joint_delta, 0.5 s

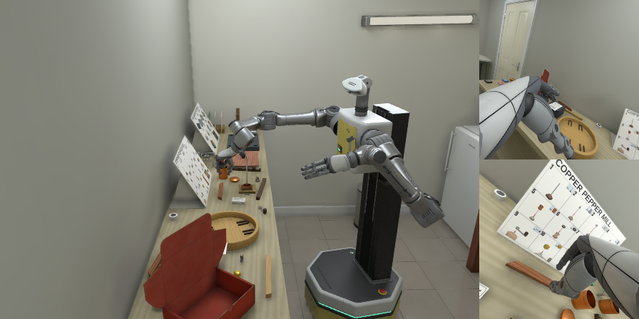R joints 84 29 -61 68 -137 92 -114, 764 -59 116, -1 -15 -99, 94 -32 4, 15, tips 15 28 134, 16 72 136, 7 47 80, -11 44 71. L joints -11 62 51 130 -112 63 -107, 479 434 308, 70 -51 -50, -69 -67 -28, 104, tips 9 10 133, 25 -112 135, 6 -113 135, -11 -113 131. Torso joints 674. Base. Camera 1037 1835 948, -17 -91 -37, -98 19 -2

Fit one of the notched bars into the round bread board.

R563532399496600634656501t500500500i500500500m500501500r500500500 L501498500500499501499500
